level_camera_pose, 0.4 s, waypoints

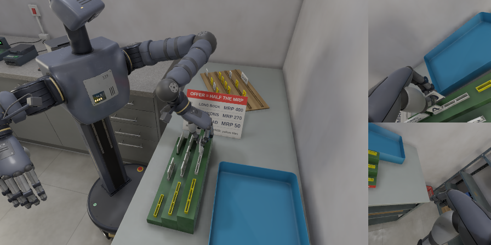R -393 486 332, 0 100 0, 61 0 -79, 96, tips 15 -12 123, 21 106 124, 4 106 125, -13 107 122, -28 104 102. L 50 566 551, 4 100 -1, -98 4 20, 0, tips 15 -40 125, 24 -54 126, 7 -55 125, -10 -42 56, -22 -42 51. Base. Camera 1641, -1 66 76, 100 1 0
R402622333500600500561500421096t500500500i500500500m500500500r500500500l500500500 L513642388504600499402504520000t500500500i500500500m500500500r500500500l500500500 B500500500

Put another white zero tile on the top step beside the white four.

L512654387504600499402505521000t502485495i498508497m499507497r500501501
